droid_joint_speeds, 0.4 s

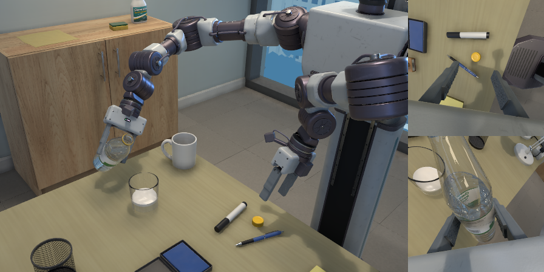R joints 57 71 -69 94 -34 -4 -146, 609 -392 847, 65 30 -70, 74 -44 51, 61. L joints 99 6 -114 136 -68 -30 124, 372 6 836, 28 -19 -94, -96 2 -29, 70. Torso joints 669. Camera 1041 453 1458, -59 -63 -50, -74 67 3

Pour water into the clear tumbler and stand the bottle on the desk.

[-0.07, 0.00, 0.05, -0.18, 0.09, 0.41, 0.14, 0.47, 0.00, 0.00, 0.00, 0.00, 0.00, 0.00, 0.00, 0.33, 0.000]
